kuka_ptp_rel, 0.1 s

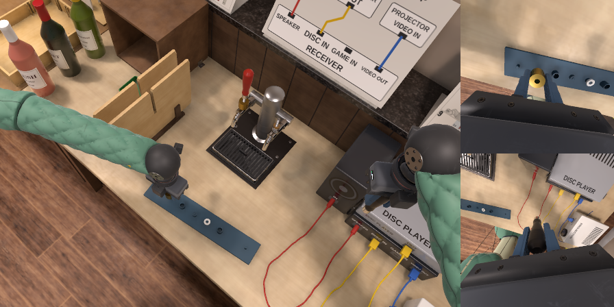R joints -35 106 63 106 111 -111 -156, 603 -536 392, 0 0 -100, 16 -99 0, 26. L joints 98 25 -99 117 -86 81 -106, 608 -59 56, 0 0 -100, -29 -96 0, 28. Torso joints 572. Base. Camera 269 -274 1073, 45 7 -89, 27 -96 6

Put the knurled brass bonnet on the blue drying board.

R: GRIP(0.4)
L: PTP_REL {A1 -0.33, A2 -0.09, A3 -0.25, A4 -0.02, A5 -0.43, A6 -0.22, A7 0.10}
L: GRIP(0.5)
